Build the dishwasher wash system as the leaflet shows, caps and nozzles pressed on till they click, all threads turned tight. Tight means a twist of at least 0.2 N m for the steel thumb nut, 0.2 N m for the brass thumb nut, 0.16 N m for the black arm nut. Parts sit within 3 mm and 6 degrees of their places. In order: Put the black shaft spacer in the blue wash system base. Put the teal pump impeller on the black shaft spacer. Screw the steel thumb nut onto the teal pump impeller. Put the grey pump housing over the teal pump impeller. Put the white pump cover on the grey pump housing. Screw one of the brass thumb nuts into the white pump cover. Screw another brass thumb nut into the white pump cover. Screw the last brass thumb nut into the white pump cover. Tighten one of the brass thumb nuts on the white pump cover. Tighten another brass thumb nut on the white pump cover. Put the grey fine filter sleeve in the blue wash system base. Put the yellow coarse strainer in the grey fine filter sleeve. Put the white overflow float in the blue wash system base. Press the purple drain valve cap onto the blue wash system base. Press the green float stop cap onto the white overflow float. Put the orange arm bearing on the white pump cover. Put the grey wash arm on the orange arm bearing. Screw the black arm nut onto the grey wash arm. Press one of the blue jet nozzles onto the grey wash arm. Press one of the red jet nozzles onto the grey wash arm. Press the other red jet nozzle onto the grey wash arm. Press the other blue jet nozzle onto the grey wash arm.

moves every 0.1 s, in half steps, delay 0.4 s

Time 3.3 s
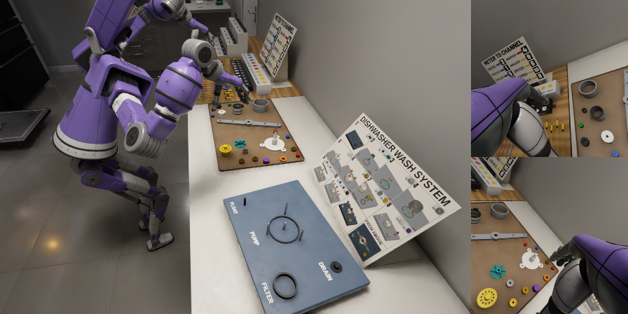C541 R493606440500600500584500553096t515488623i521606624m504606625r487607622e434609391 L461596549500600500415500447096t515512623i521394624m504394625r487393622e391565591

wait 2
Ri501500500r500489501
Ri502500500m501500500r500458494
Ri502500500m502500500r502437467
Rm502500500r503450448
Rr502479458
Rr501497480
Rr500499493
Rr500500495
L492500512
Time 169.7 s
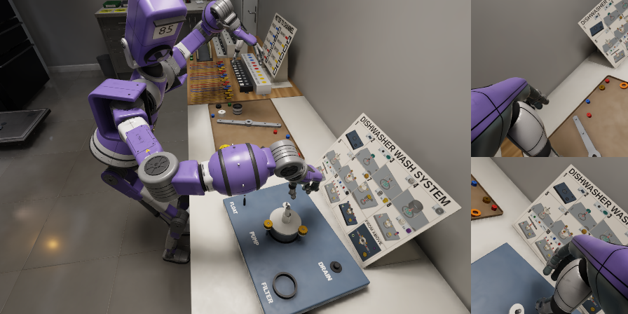C541 R548646374500600500584500555036t515521625i524572625m506572626r490540566e457606352 L513599516500600500401500510096t515512623i521394624m504394625r487393622e462585581

R502534552500466500500
R503534551500466500500
R503536548500468500500
R502532537500476500500
R501526525500484500500
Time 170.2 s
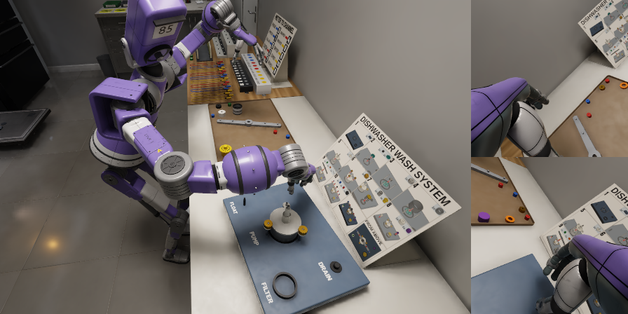C541 R549655388500600500563500578036t515521625i524572625m506572626r490540566e463610357 L513599516500600500401500510096t515512623i521394624m504394625r487393622e462585581

R499514513
R499506504
R500500500500500500500
R500500500
B500500501
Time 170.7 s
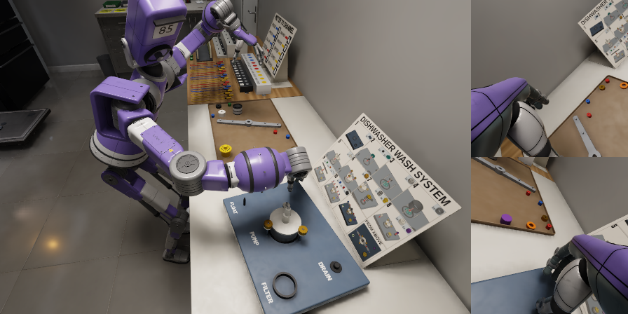C541 R549663397500600500546500589036t515521625i524572625m506572626r490540566e469614362 L513599516500600500401500510096t515512623i521394624m504394625r487393622e462585581

B500499508
B500496520
B499493535
B499491548
B500489558
B500487566
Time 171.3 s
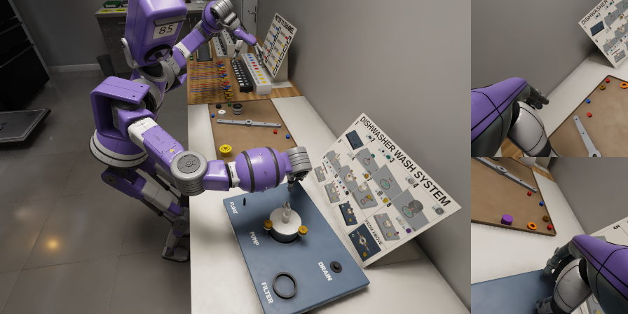C541 R550663398500600500546500589036t515521625i524572625m506572626r490540566e470614363 L512599517500600500400500509096t515512623i521394624m504394625r487393622e461585581

B500486571
B500486574
B500486572
B499487567
B499489560
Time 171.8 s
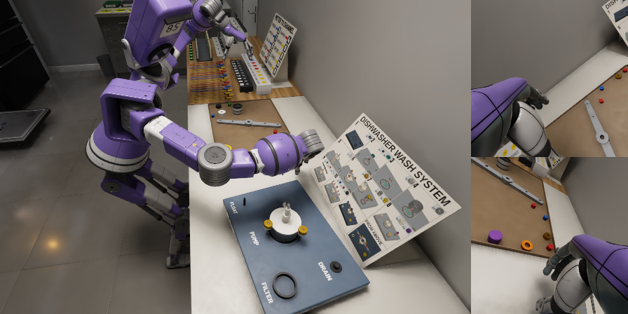C541 R561663425500600500526500597036t515521625i524572625m506572626r490540566e492614375 L499599533500600500401500488096t515512623i521394624m504394625r487393622e432585585

B500491550
B500493537
B500496523
hold
hold
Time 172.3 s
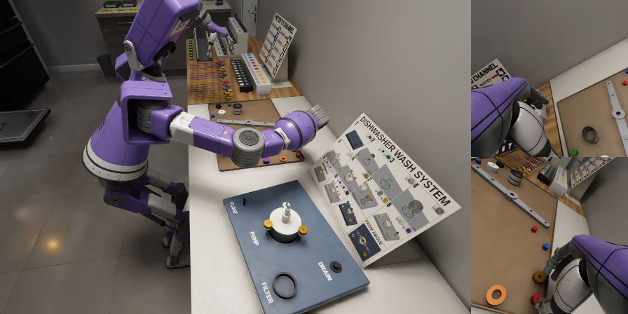C541 R566663456500600500503500600036t515521625i524572625m506572626r490540566e508614390 L481599547500600500406500466096t515512623i521394624m504394625r487393622e407585583

hold
hold
hold
R498528493500504500500
R498556487500510500500
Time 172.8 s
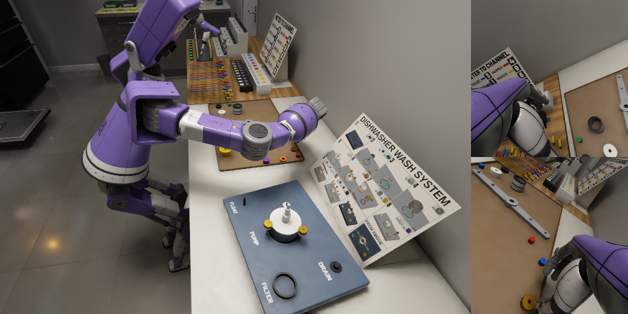C541 R566663466500600499495501600036t515521625i524572625m506572626r490540566e514614396 L474599551500600500409500459096t515512623i521394624m504394625r487393622e398585581

R498562487500510500500
R500548492500508500500
R500536494
R500526497
R500512500
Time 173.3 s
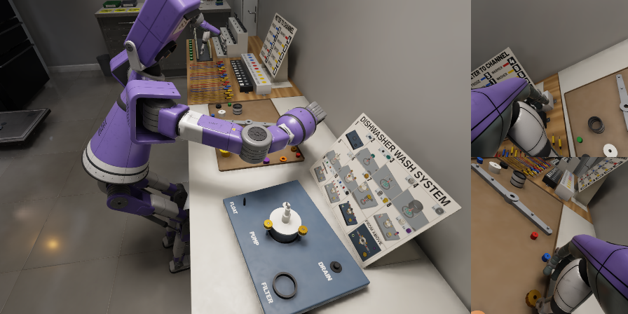C541 R566671465500600499500501600036t515521625i524572625m506572626r490540566e512618394 L474599551500600500409500459096t515512623i521394624m504394625r487393622e398585581

R500504500
hold
hold
Rt500506500i500496500m500495500
hold
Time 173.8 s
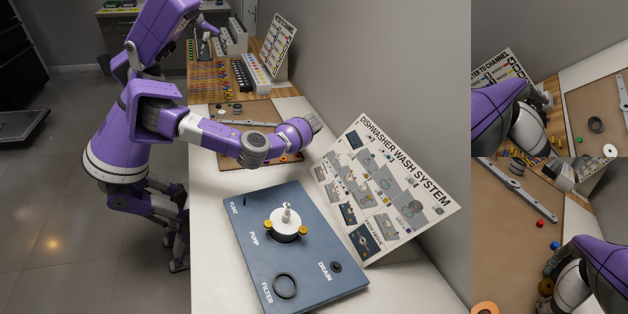C541 R565677464500600500502500600036t515521625i524572625m506572625r490540566e512621394 L474599551500600500409500459096t515512623i521394624m504394625r487393622e398585581

Rt500506500i500496500m500495500
Rt500505500i500496500m500495500
Rt500506500i500496500m500495500
Rt500506500i500496501m500495500
Rt500506499i500496500m500494499
Rt500501499i500495500m500500499
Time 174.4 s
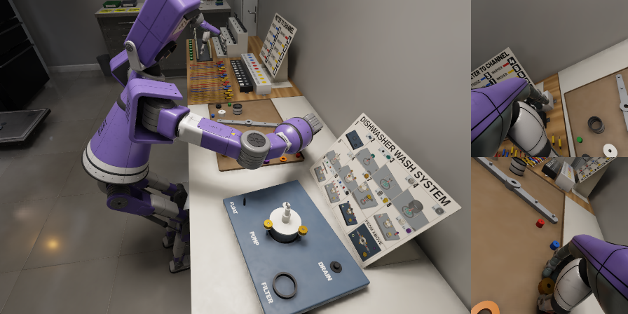C541 R565677464500600499502501600025t515526625i524567625m506566625r490540566e512621394 L474599551500600500409500459096t515512623i521394624m504394625r487393622e398585581

Ri500493499
Rt500507498i499498499m500497499
R500502500t501513497i499497499m500494499r500500498
Rt502518496i499496498m500493498r500500497
Ri499494498
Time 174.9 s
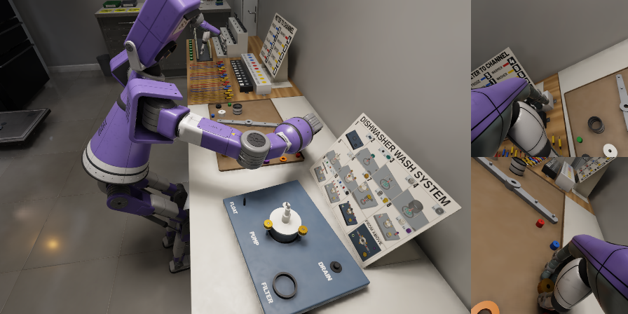C541 R565677464500600499502501600020t515528625i524561626m506563625r490540566e512621394 L474599551500600500409500459096t515512623i521394624m504394625r487393622e398585581

Rt502515496m500493497r500500497
R500500500r500500497
R500494500
R501482499m500492497r500500497
R503466497501502499500
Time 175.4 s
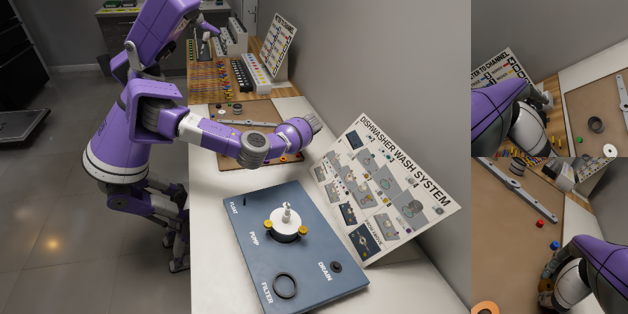C541 R565677464500600499502501600017t515530625i524562625m506563626r490540563e512621394 L474599551500600500409500459096t515512623i521394624m504394625r487393622e398585581

R504448487501506499500
R506436476500512500500r500501498e497464470
R508426464500516500500
R510422458500518500500
R512424457500520500500t500515496r500501499
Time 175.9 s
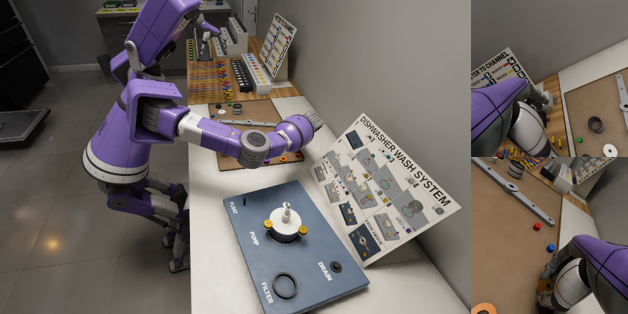C541 R566671462501600500504500600017t516530625i524562625m507562625r490540558e512618391 L474599551500600500409500459096t515512623i521394624m504394625r487393622e398585581

R513424455500520500500
R512430454500520503500
R511440451499522501500
R512462454500520500500
R511490461500516500500
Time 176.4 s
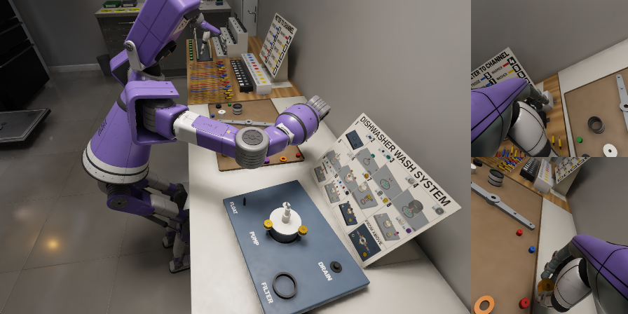C541 R569651452501600500521500598017t515530625i524562625m507562625r490542556e509609382 L474599551500600500409500459096t515512623i521394624m504394625r487393622e398585581

R508506473500512500500
R504506487500506500500
hold
hold
hold
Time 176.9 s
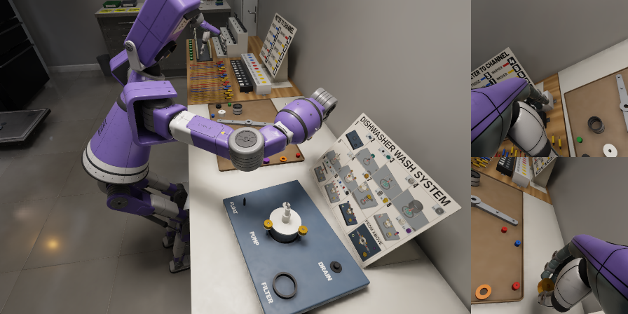C541 R571643441500600500537500593017t515530625i524562625m507562625r490542556e506606376 L474599551500600500409500459096t515512623i521394624m504394625r487393622e398585581

B500501496
B500503487
B500505473
B501507458
B501510446
B501512438
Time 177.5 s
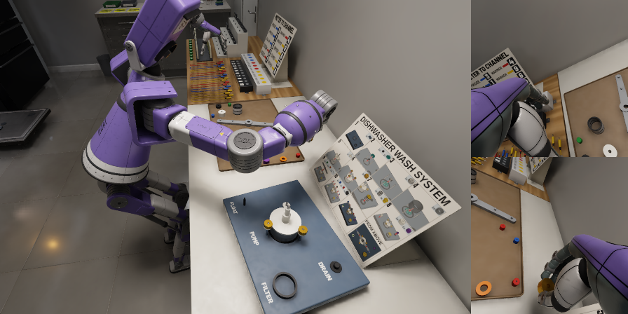C541 R571643438500600500539500592017t515530625i524562625m507562626r490542556e504606374 L476599550500600500408500460096t515512623i521394624m504394625r487393622e400585582

B501513430
B501513426
Rt501514496m499491496r499501499 B501513427
B501513430
B501512434
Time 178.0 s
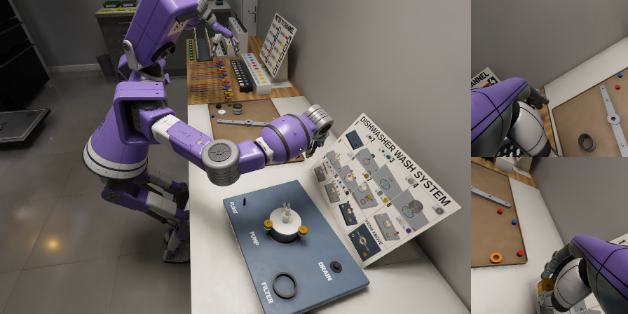C541 R563643409500600500557500582017t515530625i524562625m507562626r490542556e484606360 L492599539500600500402500480096t515512623i521394624m504394625r487393622e424585585

B501510445
B501508456
B500506467
B500503481
hold
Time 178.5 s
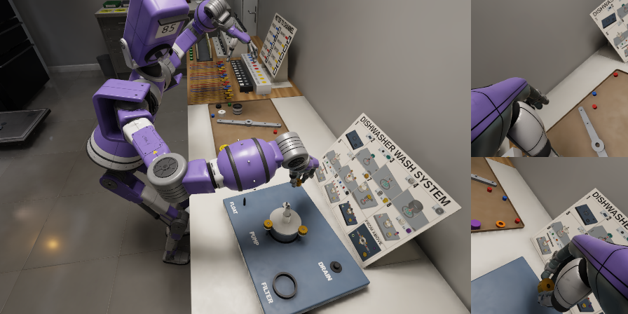C541 R545643377500600500576500565017t515530625i524562625m506562625r489543555e456606349 L509599520500600500400500505096t515512623i521394624m504394625r487393622e455585582

hold
hold
hold
hold
R500520503
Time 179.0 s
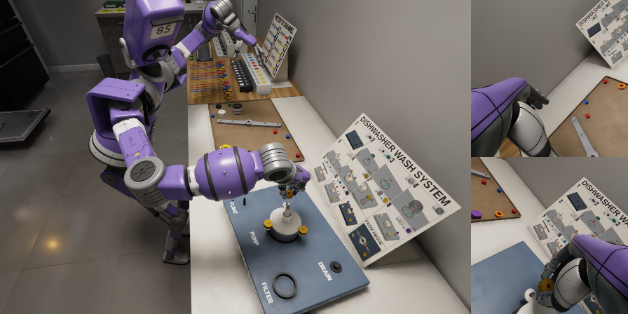C541 R539643370500600500580500560017t515530625i524562625m506562625r489543555e449606348 L512599515500600500401500511096t515512623i521394624m504394625r487393622e462585580

R500540506
R500542506
R500534503
R500522500
R500514500
R500510500
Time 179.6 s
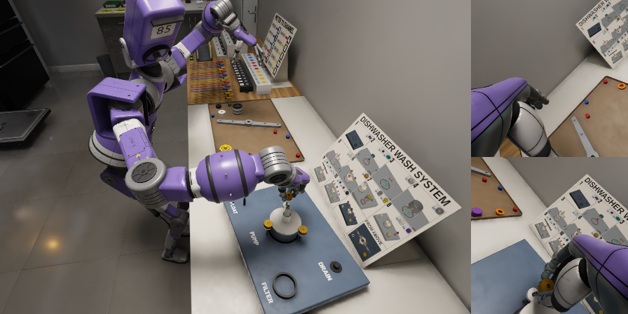C541 R539648370500600500580501560017t515530625i524562625m506562625r489543555e449608348 L512599515500600500401500511096t515512623i521394624m504394625r487393622e462585580

R500510500
hold
hold
R500500500
hold
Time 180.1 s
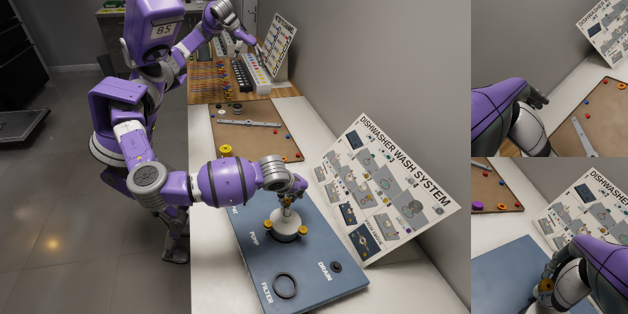C541 R539653371500600500580500560017t515530625i524562625m506562625r489543555e448610348 L512599515500600500401500511096t515512623i521394624m504394625r487393622e462585580

hold
R500504500
R500508500
R500506500
R500502500
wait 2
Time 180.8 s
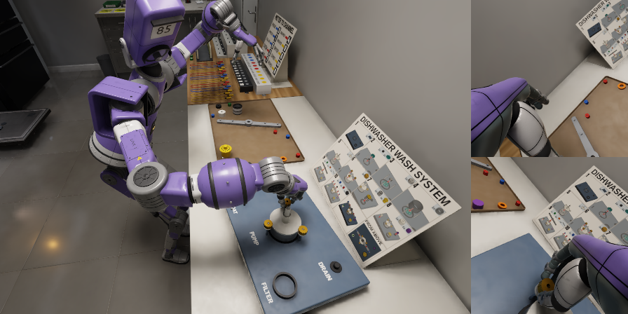C541 R539655371500600500580500560017t515530625i524562625m506562625r489543555e448610348 L512599515500600500401500511096t515512623i521394624m504394625r487393622e462585580

R503502503t500507498i500497499m500495498
R507502504t501500500i500500501m500499500
R512504508t500499500i500501500m500501500
R512506511i500503500m500503500
R508506518t500501499i500503499m500504500
R503504524t500503499i500504500m500504500
R506502527t501501498i500507500m500507500r500498504
R511500526t502504498r501497506
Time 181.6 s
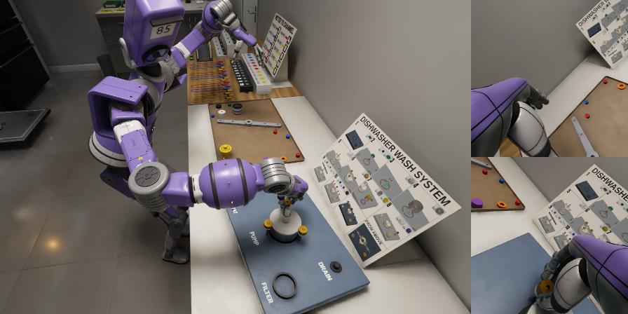C541 R540655371500600500580500560021t516525625i524562626m506561625r489543555e449611348 L512599515500600500401500511096t515512623i521394624m504394625r487393622e462585580

R520500520t501507498r501498508
R525500511t500510498
R525498499t498511499r500500504
R526498489t495510499
R519500479t492507499r500500502
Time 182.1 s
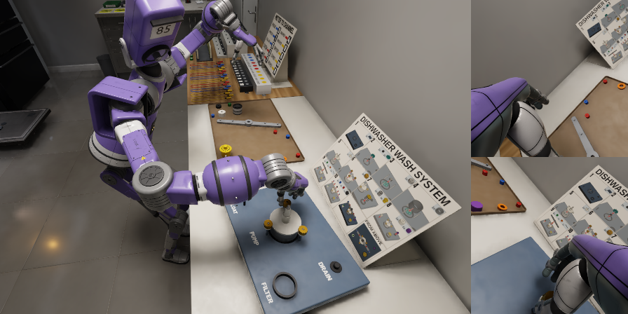C541 R542656377499600500580501560040t517515625i524570625m506570625r490541560e452611350 L512599515500600500401500511096t515512623i521394624m504394625r487393622e462585580

R511500472t490502500
R498502472t492497501
R489502474t494493502
R480504480t497490502e482494487
R475504489t500488502
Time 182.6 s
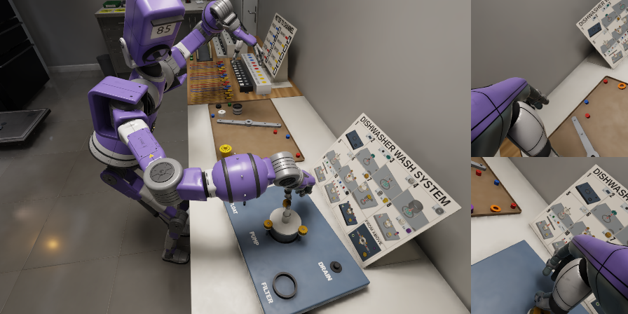C541 R547656376500600500580500560026t519530623i524571625m506571625r490540565e456612353 L512599515500600500401500511096t515512623i521394624m504394625r487393622e462585580

R475502501t503488502
R475502510t505490501
R483500519t508495501
R491500522t507499500
R501500523t505503500
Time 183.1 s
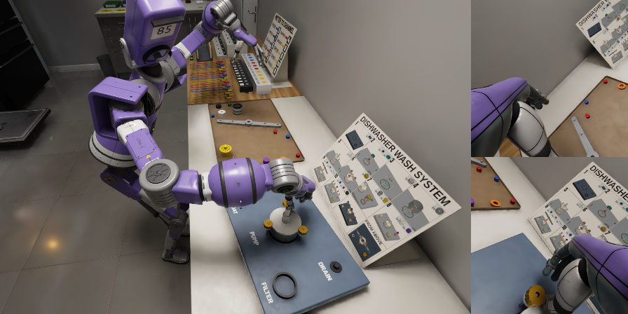C541 R545656371500600499580500560028t508527623i524571625m506571625r490540566e454611351 L512599515500600500401500511096t515512623i521394624m504394625r487393622e462585580

R511500521t503505500
R518500516t501506500
R523500507t499507500
R524500497t497507499
R522500490t495506499
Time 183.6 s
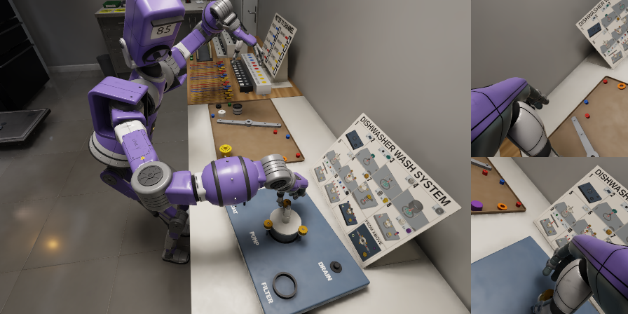C541 R541656376500600500580500560040t517516625i524571625m506571625r490540566e451611349 L512599515500600500401500511096t515512623i521394624m504394625r487393622e462585580

R519500479t492507499
R513500471t489505499
R498504469t489499500
R488504471t491494501
R479504479t494490502
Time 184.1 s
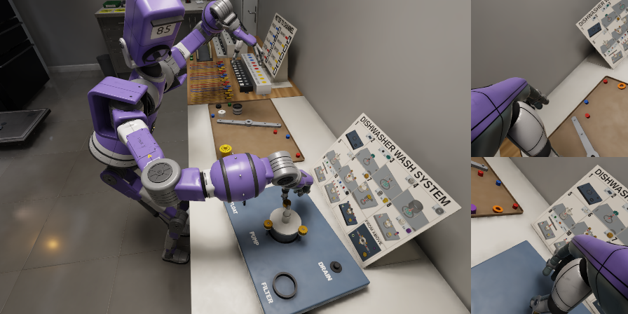C541 R546656377500600500580500560031t523525624i524571625m506571625r490540566e456611353 L512599515500600500401500511096t515512623i521394624m504394625r487393622e462585580

R474504487t498488502
R474504499t502488502
R478502507t505490501
R485500508t507495501
Rt507499500
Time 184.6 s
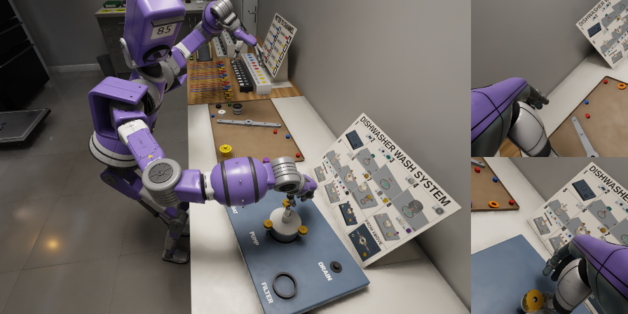C541 R545656371500600500580500560026t508529623i524571625m506571625r490540566e453611351 L512599515500600500401500511096t515512623i521394624m504394625r487393622e462585580

Rt505502500
Rt504503500
Rt503504500
Rt502504500
R500500506t501505500
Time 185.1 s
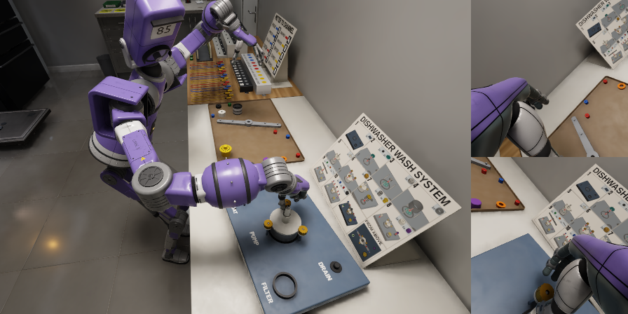C541 R541656372500600499580500560039t513517625i524571625m506571625r490540566e450612349 L512599515500600500401500511096t515512623i521394624m504394625r487393622e462585580

R497500516t500505500
R498500523t500506499e499492499
R507500525t501508499
R515498519t500508499
R521500513t499509499
R524500503t497509499
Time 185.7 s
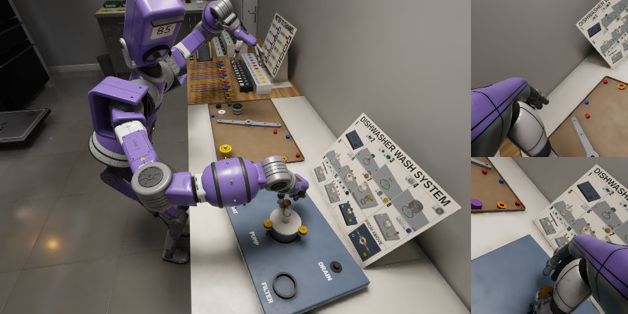C541 R541656375500600499580501560037t516518625i524571625m506571625r490540566e450611349 L512599514500600500401500511096t515512623i521394624m504394625r487393622e462585580

R525500493t496506499
R520500483t493505499
R513500477t492500499
R504502471t493496500
R496502472t494493501
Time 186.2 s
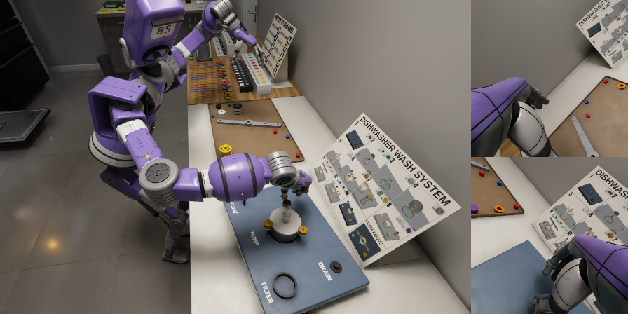C541 R545656377500600500580500560028t520527624i524571625m506571625r490540566e455611352 L512599515500600500401500511096t515512623i521394624m504394625r487393622e462585580

R486502477t496490501
R478504483t498488502
R473504494t501487502
R472502504t504488502
R477502514t507492501
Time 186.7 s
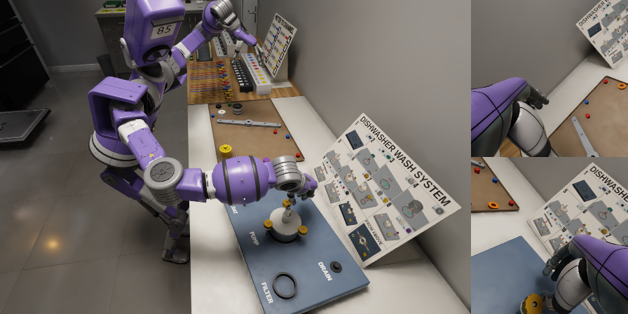C541 R547656373500600500580500560023t512532622i524571625m506571625r490540566e456611352 L512599515500600500401500511096t515512623i521394624m504394625r487393622e462585580

R487500521t507498501
R498500523t505501501
R507500519t503503500
R514500518t502505500
R519500512t500507499
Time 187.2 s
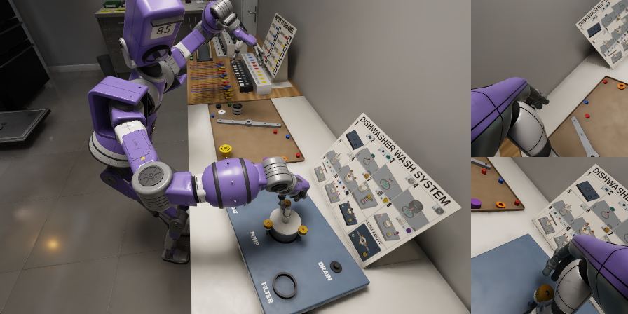C541 R541656373500600499580500560040t513516624i524571625m506571625r490540566e451611349 L512599515500600500401500511096t515512623i521394624m504394625r487393622e462585580

R524500503t498509499
R525500493t496508499
R520500483t493507499
R514500475t490505499
R505502470t489500500
